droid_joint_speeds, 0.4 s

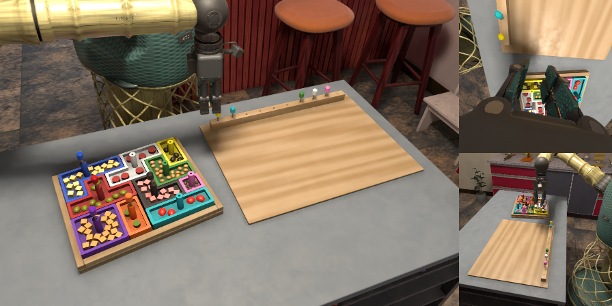R joints 130 58 64 127 -69 -85 11, 559 -236 179, 0 -1 -100, 79 -62 0, 32. Torso joints 559. Base. Camera 1127 -778 748, -49 53 -69, 73 69 2

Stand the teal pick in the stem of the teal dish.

[-0.10, -0.45, 0.17, 0.07, 0.10, 0.19, 0.10, 0.71, -0.002, 0.000, 0.000, 0.000]
